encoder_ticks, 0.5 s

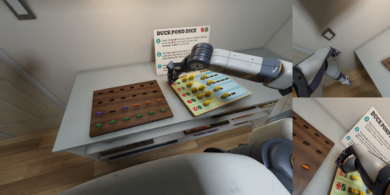R joints 92 71 -88 127 63 -71 57, 499 -268 909, 0 0 -100, 100 6 0, 1, tips 15 37 124, 23 54 125, 6 53 125, -10 42 56, -22 41 51. L joints 119 49 -75 68 82 -96 17, 607 380 1218, 0 0 -100, -100 0 0, 96, tips 15 12 123, 21 -106 124, 4 -106 125, -13 -107 122, -28 -104 102. Torso joints 581. Base. Head -15 51. Camera 123 -19 1286, 61 -16 -78, -25 -97 0
3097,2858,1048,3488,2765,1241,2691,1,15,37,124,23,54,125,6,53,125,-10,42,56,-22,41,51,3400,2609,1199,2816,2976,951,2242,96,15,12,123,21,-106,124,4,-106,125,-13,-107,122,-28,-104,102,581,0,0,2048,1882,2630

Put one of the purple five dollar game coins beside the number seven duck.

3065,2997,1077,3336,2892,1359,2383,0,16,49,120,22,48,123,5,47,122,-10,43,56,-22,41,51,3401,2608,1199,2815,2976,951,2242,96,15,12,123,21,-106,124,4,-106,125,-13,-107,122,-28,-104,102,580,0,0,2048,1882,2630
